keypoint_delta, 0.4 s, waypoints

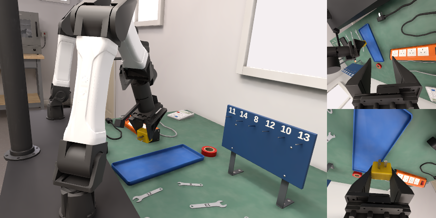R -47 315 748, 23 91 33, -82 -1 58, 47. L -155 182 970, 25 84 -49, -25 54 80, 58. Camera 424, 2 28 96, 100 -6 0

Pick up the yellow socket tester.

R506477518485479566486482522 L527520512526470438500438461
